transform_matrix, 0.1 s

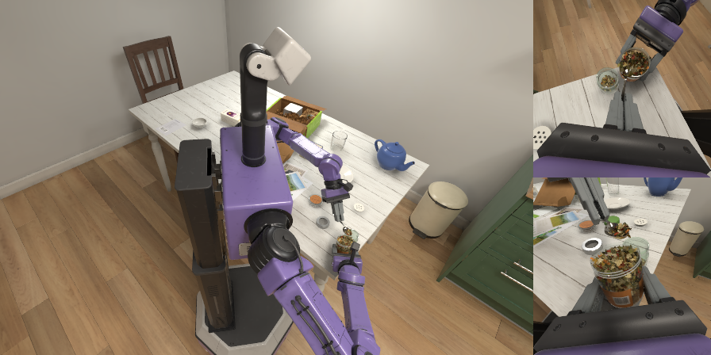R 390 -70 42, 30 83 -48, 95 -29 11, 63. L 391 32 105, 13 -62 -77, -99 -14 -5, 6. Base. Camera -16 -579 966, 13 70 -70, 99 -14 4
right matrix: 0.046 0.952 0.301 0.390 0.486 -0.285 0.826 -0.070 0.873 0.108 -0.476 0.042; gripper: 0.063
left matrix: 0.075 -0.989 0.127 0.391 -0.769 -0.138 -0.624 0.032 0.635 -0.051 -0.771 0.105; gripper: 0.006
base: 0.000 0.000 0.000

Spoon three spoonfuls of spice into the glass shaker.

right matrix: 0.046 0.952 0.302 0.390 0.486 -0.285 0.826 -0.070 0.873 0.108 -0.476 0.042; gripper: 0.051
left matrix: 0.074 -0.989 0.127 0.414 -0.764 -0.139 -0.630 0.052 0.640 -0.051 -0.766 0.096; gripper: 0.000
